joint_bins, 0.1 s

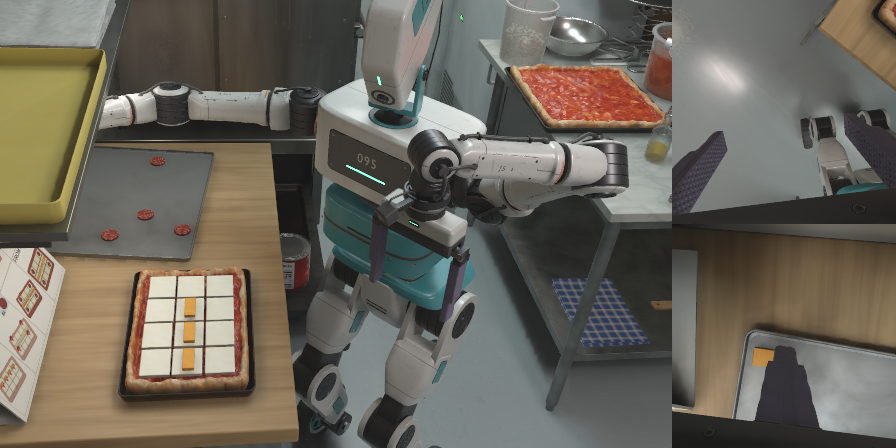R joints 85 57 -80 44 78 -84 35, 550 -614 44, 12 -13 -99, -75 -66 0, 0. L joints -25 135 49 94 132 -99 36, 406 287 303, 0 0 -100, 0 -100 0, 128. Torso joints 326. Base. Camera 1241 739 1114, -65 -48 -59, -63 77 7

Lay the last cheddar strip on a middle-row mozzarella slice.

128 129 128 129 128 128 129 1 128 128 128 128 128 128 128 255 128 128 128 128
